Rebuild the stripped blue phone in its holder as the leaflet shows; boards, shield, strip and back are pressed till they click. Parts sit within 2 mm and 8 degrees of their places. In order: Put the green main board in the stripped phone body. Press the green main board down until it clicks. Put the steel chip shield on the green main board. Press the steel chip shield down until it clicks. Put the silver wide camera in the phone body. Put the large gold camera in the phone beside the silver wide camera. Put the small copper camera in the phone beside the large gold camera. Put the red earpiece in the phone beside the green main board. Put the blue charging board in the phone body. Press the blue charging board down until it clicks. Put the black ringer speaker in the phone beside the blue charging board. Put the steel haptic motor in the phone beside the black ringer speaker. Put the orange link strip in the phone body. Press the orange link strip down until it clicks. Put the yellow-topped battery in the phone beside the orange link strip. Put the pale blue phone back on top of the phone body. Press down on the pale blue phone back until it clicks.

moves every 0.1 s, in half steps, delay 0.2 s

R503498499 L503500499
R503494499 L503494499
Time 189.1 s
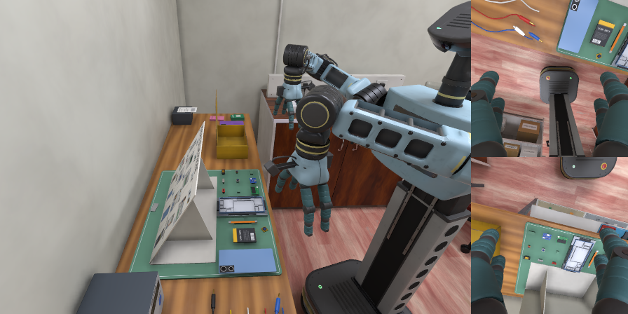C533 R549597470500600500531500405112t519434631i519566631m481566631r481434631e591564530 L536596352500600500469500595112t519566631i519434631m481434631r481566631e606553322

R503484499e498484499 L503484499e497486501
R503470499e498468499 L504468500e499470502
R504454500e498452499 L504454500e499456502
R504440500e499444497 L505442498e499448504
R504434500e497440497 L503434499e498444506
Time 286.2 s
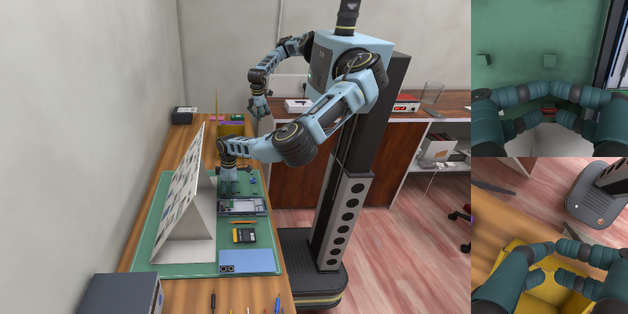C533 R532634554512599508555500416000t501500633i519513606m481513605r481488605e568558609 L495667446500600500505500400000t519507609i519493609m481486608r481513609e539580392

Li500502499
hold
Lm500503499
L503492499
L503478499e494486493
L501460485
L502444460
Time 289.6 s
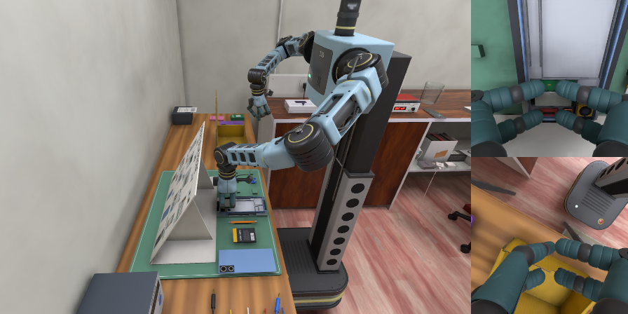C533 R532634554512599508555500416000t501500633i519513606m481513605r481488605e568558609 L495666427500600500506500400011t519514609i519487609m481485609r481515609e545576381

L502492501i500499500
L502488501
L503486499
L503488499
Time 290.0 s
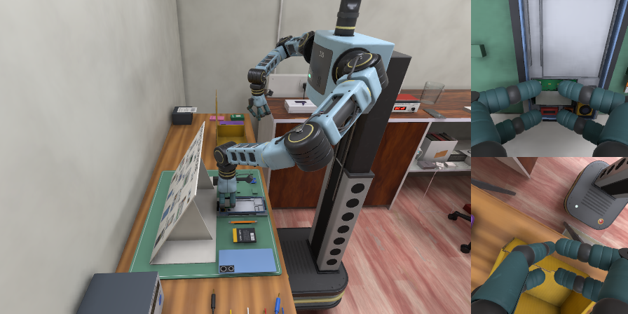C533 R532634554512599508555500416000t501500633i519513606m481513605r481488605e568558609 L495665427500600500506500400014t519515609i519485609m481484609r481515609e545576381

hold
hold
hold
L503500499500538500500t500505500i500496500m500496500r500505500
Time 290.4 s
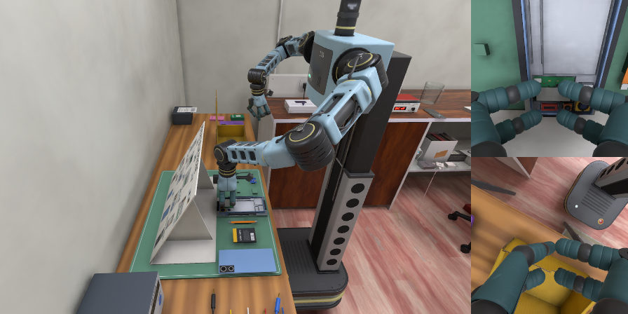C533 R532634554512599508555500416000t501500633i519513606m481513605r481488605e568558609 L495663427500600500506500400015t519515609i519484609m481484609r481515609e545575380

L503500499500576500500
L502500501500606500500e489486502
L503498503500610500500
L514494524501590503500
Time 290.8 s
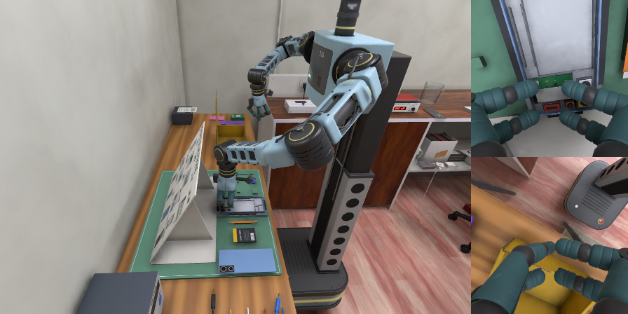C533 R532634554512599508555500416000t501500633i519513606m481513605r481488605e568558609 L495663427500600500480500402022t519520609i519481609m481481609r481519609e545574380

L531488550503568503500
L542484571504550506500
L548482579504546506500
L550482584505544504500
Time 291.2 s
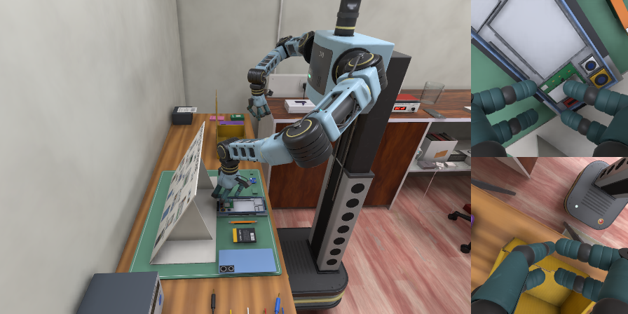C533 R532634554512599508555500416000t501500633i519513606m481513605r481488605e568558609 L497662432499600501434500425024t519520609i519480609m481480609r481520609e544573380

L550482584505544504500
L548482584507544505500
L549484582508544503500e480502525
L549482582508544503500e477502528
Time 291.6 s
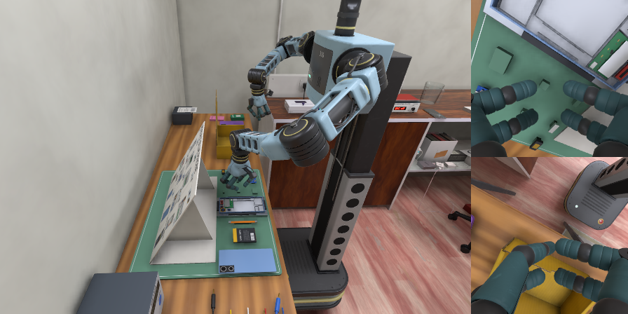C533 R532634554512599508555500416000t501500633i519513606m481513605r481488605e568558609 L506659446497600504417500444024t519520609i519480609m481480609r481520609e542573382

L549484582508544503500e475504533
L549488582508544503500
L546498579508544501500
L537526561506540500500
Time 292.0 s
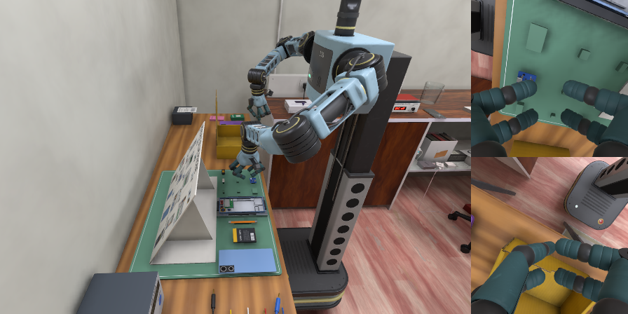C533 R532634554512599508555500416000t501500633i519513606m481513605r481488605e568558609 L514657460496600509405499468024t519520609i519480609m481480609r481520609e539574387

L525548541506536500500
L514546520
L508526507504512501500
hold
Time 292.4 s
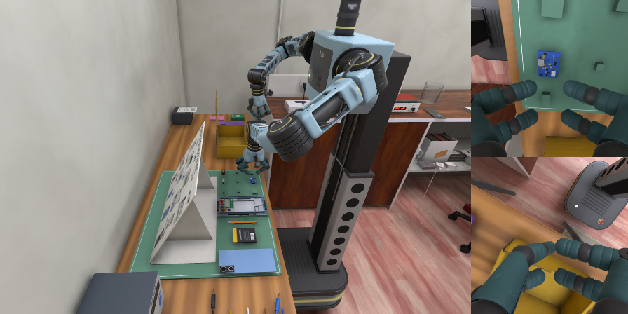C533 R532634554512599508555500416000t501500633i519513606m481513605r481488605e568558609 L520661471499599513400500491024t519520609i519480609m481480609r481520609e536577393

hold
hold
L501506498
L501512498
L503518499
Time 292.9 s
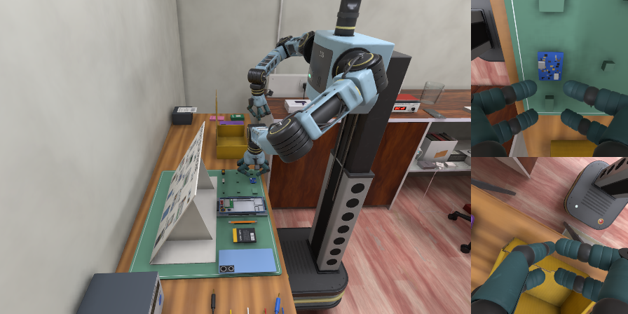C533 R532634554512599508555500416000t501500633i519513606m481513605r481488605e568558609 L520663471499599514400500494024t519520609i519480609m481480609r481520609e536579395

L503518499
L503514499
L503510499
hold
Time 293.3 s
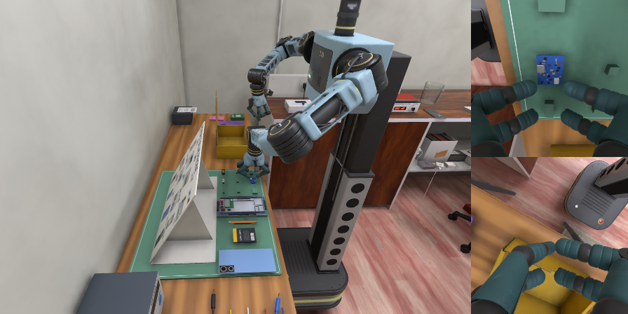C533 R532634554512599508555500416000t501500633i519513606m481513605r481488605e568558609 L520666471499599514400500494024t519520609i519480609m481480609r481520609e537580395

hold
hold
Lt500495500i500505500m500505500r500495500
hold
Lt500495500i500505500m500505500r500495500
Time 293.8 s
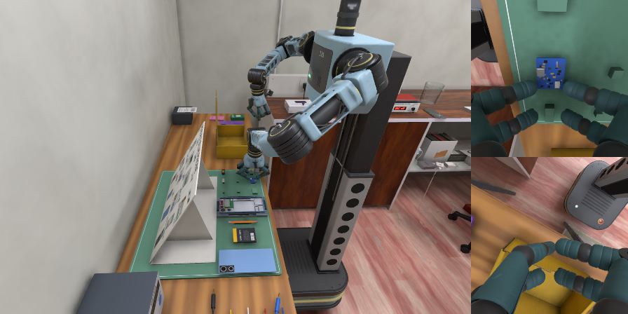C533 R532634554512599508555500416000t501500633i519513606m481513605r481488605e568558609 L520667471499599514400500494024t519520609i519480609m481480609r481520609e537581396

Lt500495500i500505500m500505500r500495500
L501500498t500499500i500501500m500501500r500499500
Lt500498498i500503497m500502498r500498498
Li500504497m500502498r500498498
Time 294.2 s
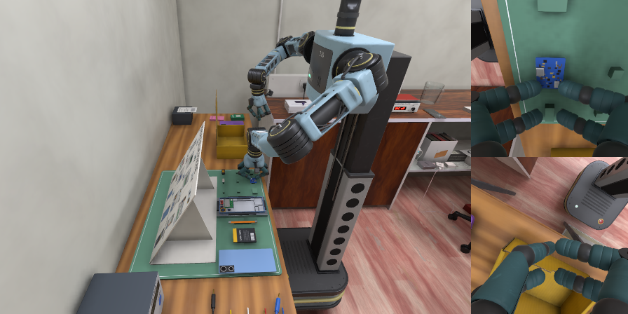C533 R532634554512599508555500416000t501500633i519513606m481513605r481488605e568558609 L520667471499599514400500494015t519516609i519484609m481486609r481515609e537581396

Lt500497498i500506497m500503498r500497498
L503500499500500500500
hold
hold
L501486498
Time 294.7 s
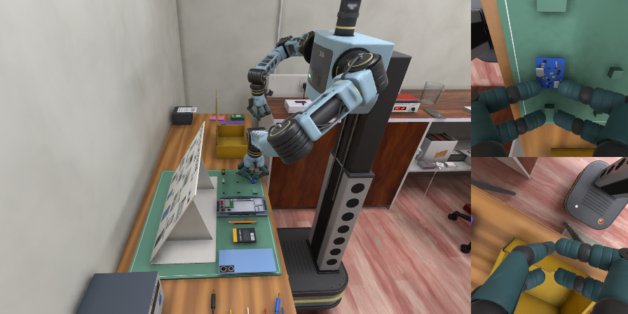C533 R532634554512599508555500416000t501500633i519513606m481513605r481488605e568558609 L520667471499599514400500494015t519516609i519484609m481489607r481511607e537581396

L501470496
L504442482
L507428464e503456456
L510438433
